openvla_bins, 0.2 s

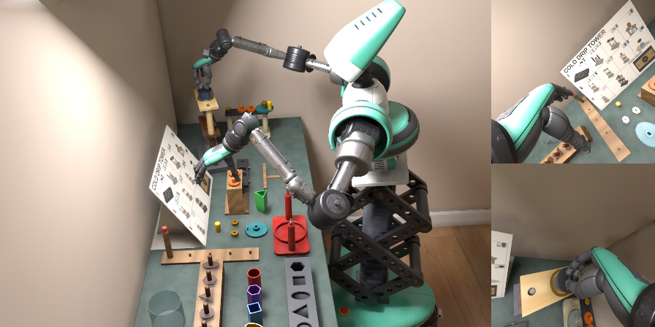R -165 -309 2095, 6 86 51, -87 -21 46, 8, tips 15 35 124, 24 57 124, 6 61 125, -10 43 56, -22 42 51. L -83 43 1633, 8 84 54, 98 5 -21, 96, tips 15 12 123, 21 -106 124, 4 -106 125, -12 -107 122, -28 -104 102. Base. Camera 1226, -8 -84 -54

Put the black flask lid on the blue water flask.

128 130 130 128 128 128 0 128 128 128 128 128 128 128 128 128 128 128 128 128 128 128 128 128 128 128 128 128 255 128 128 128 128 128 128 128 128 128 128 128 128 128 128 128 128 128 128
